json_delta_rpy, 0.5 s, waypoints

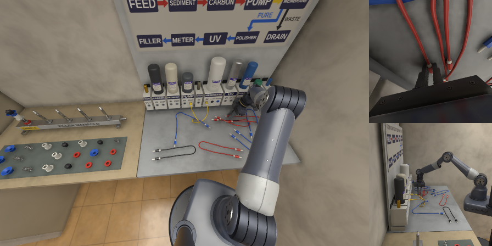R 629 104 15, -14 34 -93, -93 -38 0, 13. Base. Head 23 54. Camera 9 182 678, 54 23 -81, 39 -92 0

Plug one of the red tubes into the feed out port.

{"arm": {"position": {"x": -10.7, "y": 22.4, "z": 52.0}, "rotation": {"roll": -0.1, "pitch": 0.3, "yaw": -5.9}, "grip": 0.00}, "base": {"forward": 0.0, "left": -0.1, "turn_left": 0.0}, "head": {"pan": -0.2, "tilt": -0.1}}
